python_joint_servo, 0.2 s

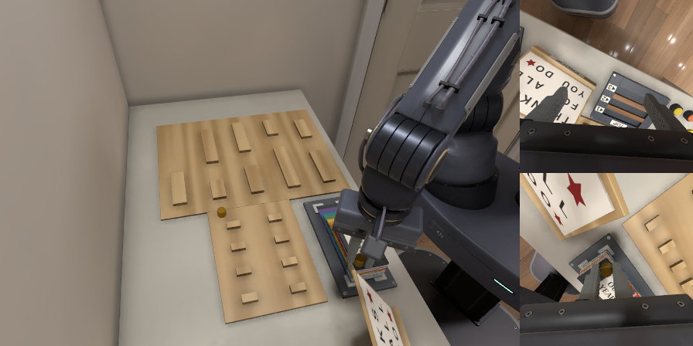R joints -51 35 -40 103 3 55 156, 430 -95 66, 0 0 -100, 60 -80 0, 17. L joints -15 19 0 86 -20 81 19, 460 183 196, 0 0 -100, 0 100 0, 110. Torso joints 414. Base. Camera 747 60 551, -42 -58 -70, -83 56 3
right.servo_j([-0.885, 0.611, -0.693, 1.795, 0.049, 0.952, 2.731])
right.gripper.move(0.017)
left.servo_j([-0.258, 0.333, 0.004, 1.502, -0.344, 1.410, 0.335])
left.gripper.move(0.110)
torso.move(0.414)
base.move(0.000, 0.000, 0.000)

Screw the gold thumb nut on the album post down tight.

right.servo_j([-0.889, 0.613, -0.700, 1.794, 0.055, 0.954, 2.751])
right.gripper.move(0.010)
base.move(0.000, 0.000, 0.001)
